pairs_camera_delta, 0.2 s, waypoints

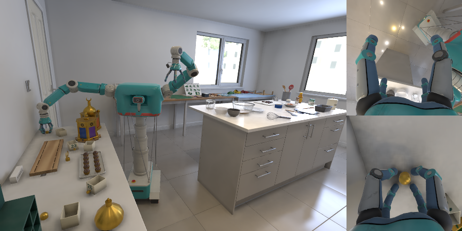R -1066 135 1456, -4 96 28, 96 11 -24, 41, tips 0 -28 123, 27 0 123, 0 27 123, -27 0 123. L 15 -265 1316, -4 96 27, -100 -3 -6, 126, tips 0 73 123, 73 0 123, 0 -73 123, -73 0 123. Base. Camera 577, 4 -96 -27

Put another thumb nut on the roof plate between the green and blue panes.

R: position x=+0 y=+0 z=+0 rotation rx=+0.3 ry=+0.0 rz=+0.0 grip=+1 thumb thumb_x=+0 thumb_y=+0 thumb_z=+0 index index_x=+0 index_y=+0 index_z=+1 middle middle_x=+0 middle_y=+0 middle_z=+0 ring ring_x=+0 ring_y=+0 ring_z=+0 | L: position x=+0 y=+0 z=+0
